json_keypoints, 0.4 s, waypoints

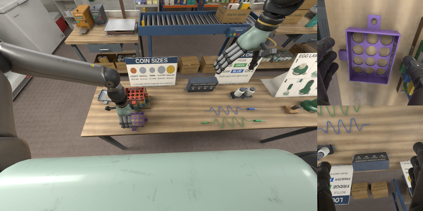R 483 -340 1144, 0 0 -100, 0 100 0, 126, tips 0 -75 145, 23 74 147, 0 74 147, -23 74 147. L 409 172 840, -5 1 -100, 100 1 -5, 108, tips 0 64 145, 23 -62 147, 0 -62 147, -23 -62 147. Base. Camera 123 -3 1441, 52 -2 -86, -4 -100 0
{"right": {"points": [482.8, -340.3, 1263.6, 482.5, -413.3, 1143.5, 482.6, -267.2, 1143.6], "thumb": [0.0, -75.3, 145.1], "index": [23.0, 73.7, 146.7], "middle": [0.0, 73.7, 146.7], "ring": [-23.0, 73.7, 146.7]}, "left": {"points": [415.0, 170.9, 959.5, 473.6, 172.2, 836.6, 345.3, 171.5, 842.6], "thumb": [0.0, 64.0, 145.0], "index": [23.0, -62.3, 146.6], "middle": [0.0, -62.1, 146.6], "ring": [-23.0, -61.9, 146.6]}, "base": [0.0, 0.0, 0.000]}

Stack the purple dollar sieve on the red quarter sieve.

{"right": {"points": [482.2, -340.2, 1263.9, 482.0, -413.2, 1143.9, 482.0, -267.1, 1143.9], "index": [23.0, 73.6, 146.7], "middle": [0.0, 73.6, 146.7], "ring": [-23.0, 73.6, 146.7]}, "left": {"points": [414.9, 171.4, 928.0, 473.1, 172.8, 804.8, 344.3, 171.0, 811.5], "thumb": [0.0, 64.9, 145.1], "index": [23.0, -62.7, 146.5], "middle": [0.0, -62.5, 146.6], "ring": [-23.0, -62.3, 146.5]}}
